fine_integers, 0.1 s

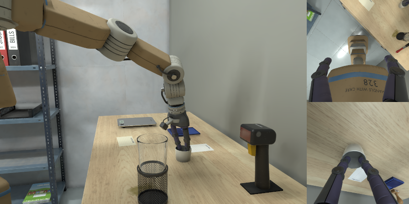R 560 -407 55, 27 1 -96, 22 97 8, 19, tips 0 -27 157, 0 8 155. L 284 -10 491, 0 0 -100, 0 -100 0, 126, tips 0 75 146, 0 -74 147. Camera -177 -787 375, 81 56 -18, 57 -82 -1
56025,-40654,5516,3392,28522,647,1892,0,-2724,15704,0,829,15512,28426,-972,49094,-31387,-13,22,12610,0,7456,14601,0,-7405,14655

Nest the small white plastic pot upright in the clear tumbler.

56116,-40212,5484,3386,28527,654,2832,0,-3535,15710,0,985,15525,28430,-971,49098,-31400,-15,9,12610,0,7456,14602,0,-7405,14655
